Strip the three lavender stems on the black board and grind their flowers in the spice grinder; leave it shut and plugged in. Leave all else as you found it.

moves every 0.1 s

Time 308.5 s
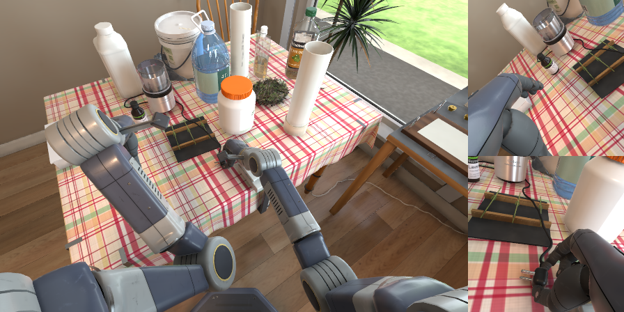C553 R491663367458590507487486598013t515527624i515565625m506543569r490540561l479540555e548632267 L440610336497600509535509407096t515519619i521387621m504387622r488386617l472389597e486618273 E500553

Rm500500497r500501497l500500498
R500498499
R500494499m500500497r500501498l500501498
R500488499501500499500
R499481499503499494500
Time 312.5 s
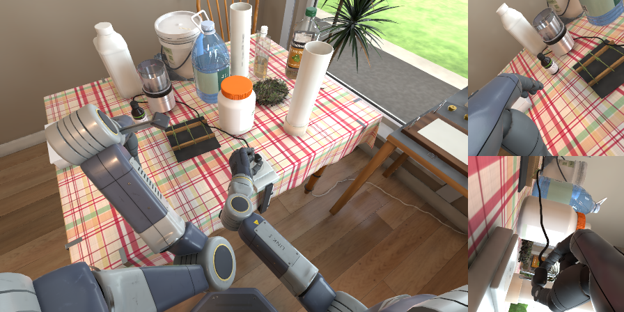C553 R517646358567540563438482577014t516527624i516565625m506545563r490543556l478541551e553635250 L440610336497600509535509407096t515519619i521387621m504387622r488386617l472389597e486618273 E500553

Rt503520494i502481494
R501502499t503524492i503477492
R501506498499501500500i504477491
R501509498t502526491i504475491
R500509499
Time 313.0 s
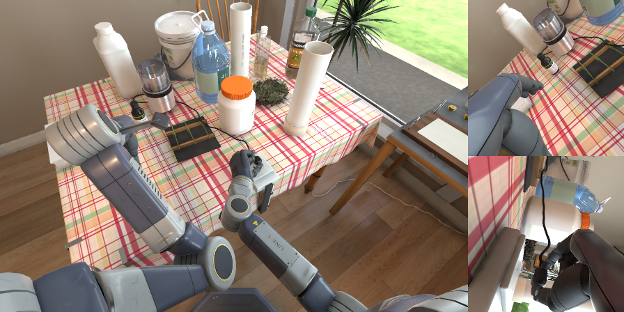C553 R517649357567541562439483577013t517527624i515565625m506545563r490543556l478541551e553635250 L440610336497600509535509407096t515519619i521387621m504387622r488386617l472389597e486618273 E500553

R500507499
R501504499
hold
R500500499
hold
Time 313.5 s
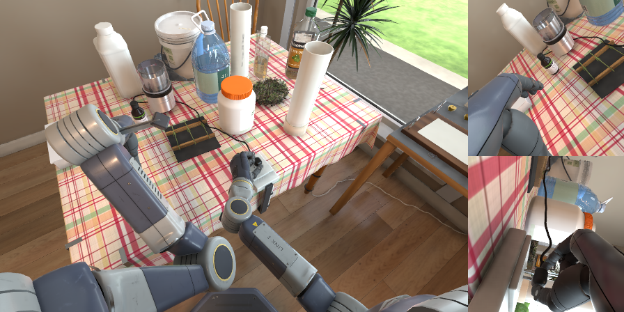C553 R517651357567541562439483577013t516527624i515565625m506545563r490543556l478541551e553635250 L440610336497600509535509407096t515519619i521387621m504387622r488386617l472389597e486618273 E500553

hold
R500501499
R500503499
R500505498
R501507498
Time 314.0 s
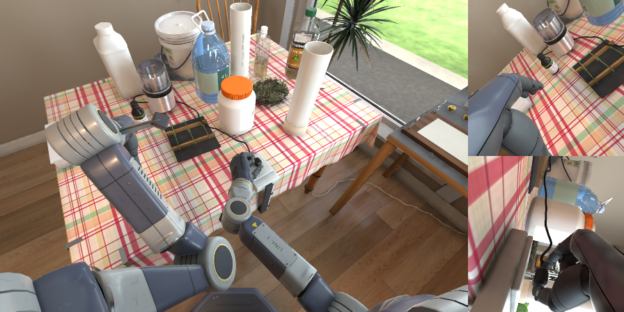C553 R517652357567540562439483577013t515528624i515565625m506545563r490543556l478541551e553635250 L440610336497600509535509407096t515519619i521387621m504387622r488386617l472389597e486618273 E500553

R501509498
R501508498 L500500500
R501505498
hold
hold
R501501499t502513497i502486496
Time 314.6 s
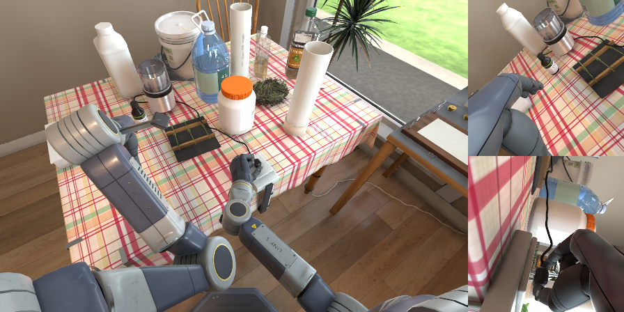C553 R517654357567540562439483577013t515528624i515565625m506545563r490543556l478541551e554635249 L440610336497600509535509407096t515519619i521387621m504387622r488386617l472389597e486618273 E500553

R500499499t500499500i500499500
R500499499t500499500i500501500
R500497499t500498500i500502500
R501491499t500497500i500504500
R502486498t500496500i500505500m500500502r500499502l500499501
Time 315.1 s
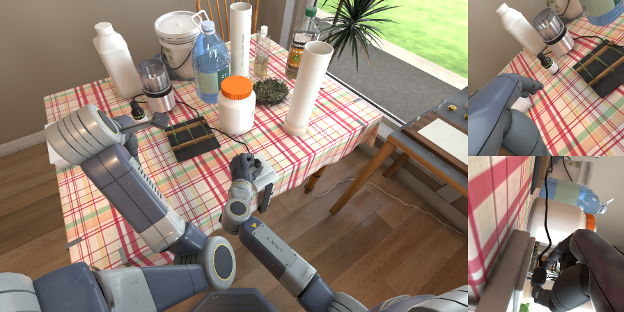C553 R517652357567541562439483577017t515525624i515569626m506545563r490543556l478541551e553635249 L440610336497600509535509407096t515519619i521387621m504387622r488386617l472389597e486618273 E500553

R507489492m500499507r500496504l501498505
R511493487i500501500m500498507r500499505l500499504
R509500488m500499507r500499503l500499503
R505506493m500500502r500501504l501499504
R503510497m500500502l501499504
